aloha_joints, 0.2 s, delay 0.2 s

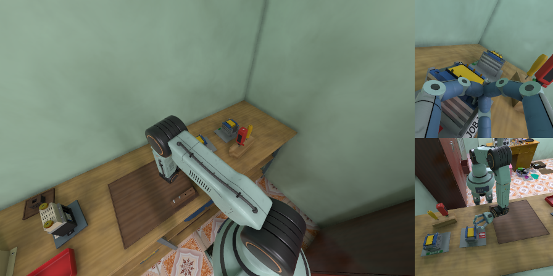R joints -15 65 102 -96 88 -96, 519 -111 113, 36 -93 -4, -93 -35 -6, 1, tips 0 -9 133, 6 4 133, -7 5 133. Torso joints 316. Base. Camera 33 164 768, 55 -39 -73, -58 -82 0
[-0.265, 1.138, 1.773, -1.667, 1.531, -1.668, 0.01, 0.000, -0.009, 0.133, 0.006, 0.004, 0.133, -0.007, 0.005, 0.133, 0.316, 0.000, 0.000, 0.000]

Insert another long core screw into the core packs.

[-0.265, 1.134, 1.773, -1.667, 1.532, -1.670, 0.10, 0.000, -0.016, 0.133, 0.012, 0.007, 0.133, -0.013, 0.007, 0.133, 0.316, 0.000, 0.000, 0.000]
